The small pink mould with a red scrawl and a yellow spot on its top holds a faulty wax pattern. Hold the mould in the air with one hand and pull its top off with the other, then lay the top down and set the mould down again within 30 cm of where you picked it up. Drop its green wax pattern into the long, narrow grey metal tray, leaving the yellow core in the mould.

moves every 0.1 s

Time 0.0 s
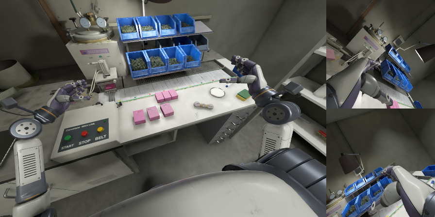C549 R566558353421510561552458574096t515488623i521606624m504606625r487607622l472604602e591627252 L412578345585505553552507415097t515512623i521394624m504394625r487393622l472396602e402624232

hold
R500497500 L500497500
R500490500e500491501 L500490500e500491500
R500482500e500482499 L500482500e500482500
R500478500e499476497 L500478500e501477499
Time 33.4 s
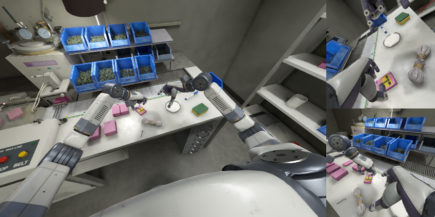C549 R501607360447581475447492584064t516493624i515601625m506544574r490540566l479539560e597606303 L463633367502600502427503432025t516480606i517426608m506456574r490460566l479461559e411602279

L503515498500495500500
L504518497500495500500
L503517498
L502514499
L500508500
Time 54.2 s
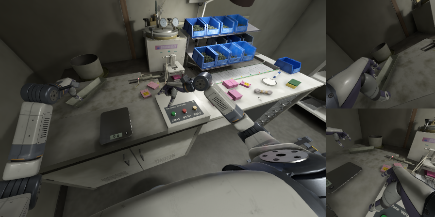C549 R501607360447581475447492584064t516493624i515601625m506544574r490540566l479539560e597606303 L383600366496592539538537415050t515497624i515409625m506456574r490460566l478461560e389605254

done
